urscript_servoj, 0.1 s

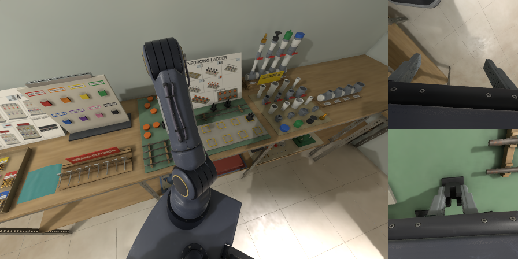R joints 22 30 -34 114 8 25 -8, 286 -470 38, -1 0 -100, 75 66 0, 25. L joints 15 -5 -3 113 -21 66 -11, 316 363 263, 0 0 -100, 0 100 0, 110. Torso joints 521. Base. Head -66 54. Camera 1 -67 745, 24 -53 -81, -91 -41 0
servoj([0.3861, 0.5238, -0.5912, 1.9967, 0.1392, 0.4291, -0.1363]) # right
rq_move(198) # right
servoj([0.2652, -0.0801, -0.0564, 1.9738, -0.3672, 1.1599, -0.1884]) # left
rq_move(0) # left
set_torso([0.521])
set_base([0.000, 0.000, 0.0000])
set_head([-1.1478, 0.9502])

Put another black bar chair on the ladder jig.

servoj([0.3924, 0.5103, -0.5871, 1.9979, 0.1402, 0.4358, -0.1443]) # right
rq_move(255) # right
set_base([0.000, 0.000, 0.0004])
